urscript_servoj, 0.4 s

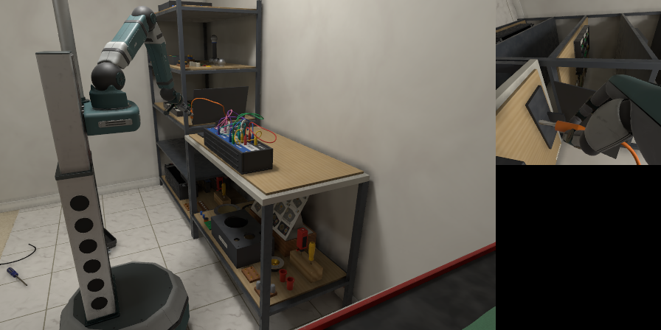R joints -47 44 118 -45 -53, 480 427 972, 72 7 -69, 4 99 14, 1, tips 15 35 124, 16 58 125, 7 45 63. Torso joints 734. Base. Camera -4 -1337 1339, 40 85 -35, 90 -43 0
servoj([-0.8241, 0.7658, 2.0645, -0.7794, -0.9328])
rq_move(252)
set_thumb([0.015, 0.035, 0.124])
set_index([0.016, 0.058, 0.125])
set_middle([0.007, 0.045, 0.063])
set_torso([0.734])
set_base([0.000, 0.000, 0.0000])

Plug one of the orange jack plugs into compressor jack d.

servoj([-0.8139, 0.5928, 2.0087, -0.5694, -0.9428])
rq_move(254)
set_thumb([0.018, 0.056, 0.115])
set_index([0.020, 0.037, 0.116])
